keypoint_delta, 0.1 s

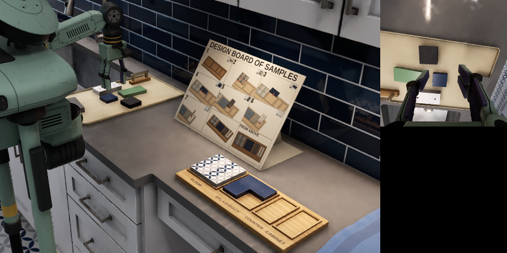R -253 670 1631, 0 100 -1, -68 -1 -73, 64. Base. Camera 1681, 1 46 89, 100 -3 0

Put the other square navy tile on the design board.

R478507532503499500495500508 B500500500
